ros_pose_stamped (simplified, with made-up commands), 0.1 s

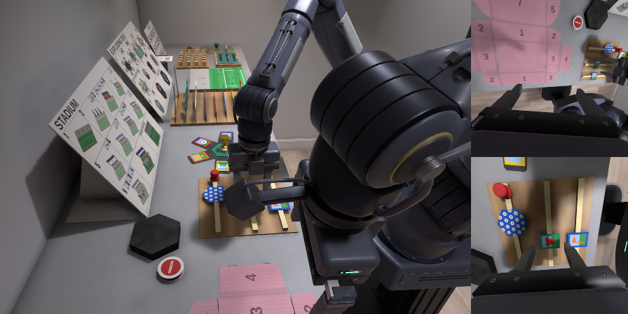R 407 22 65, 0 0 -100, -100 -6 0, 58. L 384 372 254, 0 -26 -97, 0 -97 26, 110. Base. Camera 491 612 567, -6 -82 -57, -100 7 1
right_pose: {position: {x: 0.4070, y: 0.0221, z: 0.0653}, orientation: {x: 0.728, y: -0.685, z: 0.001, w: 0.001}}
right_gripper: {position: 0.0585}
left_pose: {position: {x: 0.3835, y: 0.3723, z: 0.2536}, orientation: {x: 0.991, y: -0.003, z: -0.002, w: 0.132}}
left_gripper: {position: 0.1100}
base: {forward: 0.0000, left: 0.0000, turn_left: 0.000}

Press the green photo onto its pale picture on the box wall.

right_pose: {position: {x: 0.4059, y: 0.0254, z: 0.0586}, orientation: {x: 0.718, y: -0.696, z: 0.003, w: 0.000}}
left_pose: {position: {x: 0.3833, y: 0.3722, z: 0.2535}, orientation: {x: 0.991, y: -0.003, z: -0.002, w: 0.132}}
base: {forward: 0.0001, left: -0.0001, turn_left: 0.000}
